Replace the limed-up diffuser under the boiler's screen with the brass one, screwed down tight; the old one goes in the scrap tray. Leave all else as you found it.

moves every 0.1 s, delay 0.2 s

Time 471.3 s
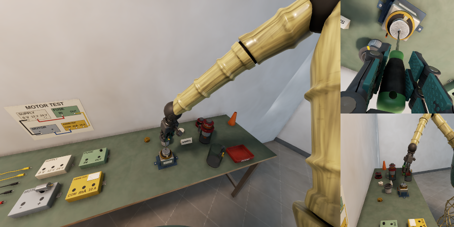C534 R496622373480595523422498438031e588487322

R502501505500463500500e550550518
R502500505500462501500e540549517
R501500505500462501500e531546516
R500501505500461501500e521543516
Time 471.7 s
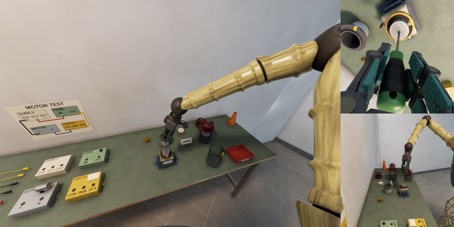C534 R497622375471596507468498405031e611508331

R498501505501460501500e512540516
R497500505501458501500e504535517
R496500505500457500500e495531519
R495501505500456500500e488526519
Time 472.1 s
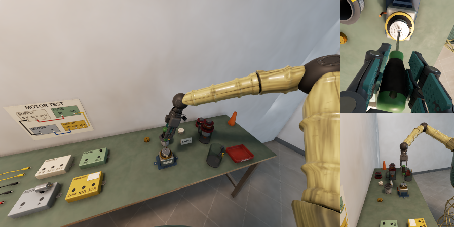C534 R497622378472595489529498404031e616526338

R494501503500455501500e484522518
R493500502500455501500e479518518
R493500501501455500500e476514517
R493501501501455500500e475511515
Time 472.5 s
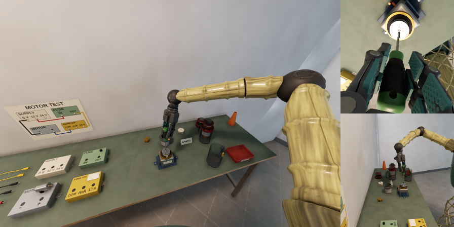C534 R495622380485595474583498444031e609536346

R493501500500455501500e474509514
R493500499500455501500e475507512
R494500498500455501500e477505510
R494500497500455501500e479503508
